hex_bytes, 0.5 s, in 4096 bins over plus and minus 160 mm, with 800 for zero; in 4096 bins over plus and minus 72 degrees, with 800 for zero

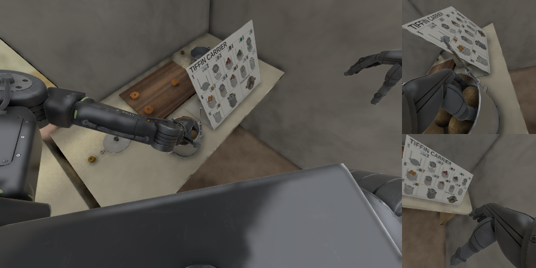R 411 280 283, 0 100 0, -17 0 98, 81, tips 13 -11 103, 18 89 104, 3 90 105, -11 90 102, -24 88 86. L -36 525 264, 16 99 -3, -20 0 -98, 30, tips 13 -10 105, 12 -67 105, 5 -37 56, -9 -35 50, -18 -34 45. Base. Camera 616, 0 89 46, 100 0 0

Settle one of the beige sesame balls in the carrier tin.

80080080080080080000080080080080080080080080080080080080080080080081D7FF73C8008008009A880080C8008007E580080080384780281C82A7FB7FF828800800800
